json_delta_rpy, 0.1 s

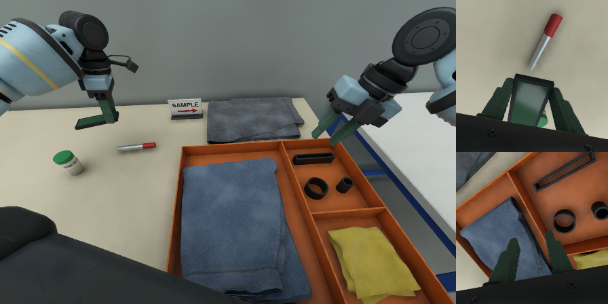R 554 -112 174, -8 31 -95, 8 -94 -32, 37. L 527 481 135, -19 7 -98, -79 -60 11, 51. Base. Head 16 48. Camera 201 22 456, 64 19 -74, 28 -96 0

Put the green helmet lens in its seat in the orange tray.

{"right": {"position": {"x": -2.3, "y": 4.4, "z": 1.4}, "rotation": {"roll": 1.3, "pitch": -0.2, "yaw": -0.2}}, "left": {"position": {"x": -0.1, "y": -20.1, "z": 4.0}, "rotation": {"roll": -0.9, "pitch": 1.1, "yaw": 2.3}, "grip": 0.40}}
